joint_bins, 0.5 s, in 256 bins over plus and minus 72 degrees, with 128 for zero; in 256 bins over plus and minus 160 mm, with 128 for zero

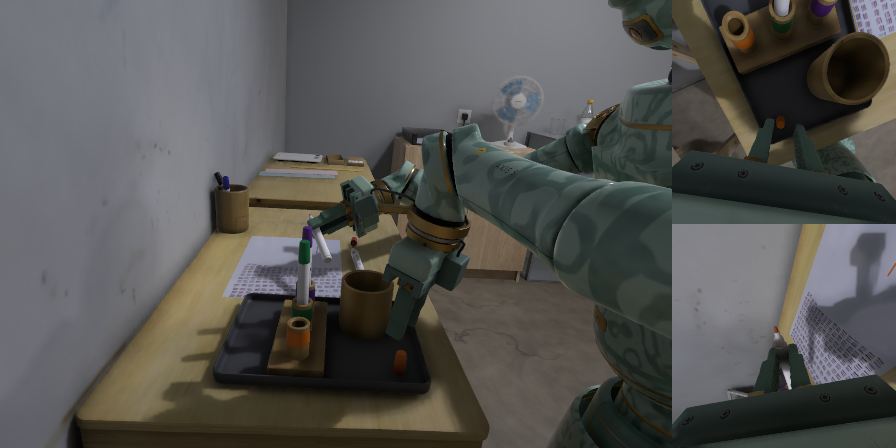R joints 70 23 -62 98 36 -50 -59, 674 20 96, 73 57 -37, -9 -46 -88, 14. L joints 99 65 -82 128 112 -102 75, 478 260 77, 17 -6 -98, -33 -94 0, 28. Torso joints 167. Base. Camera 454 730 358, 23 -92 -32, -96 -27 6

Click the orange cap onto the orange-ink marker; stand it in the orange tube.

143 127 101 133 96 143 79 0 126 130 128 129 125 130 126 65 128 128 128 128
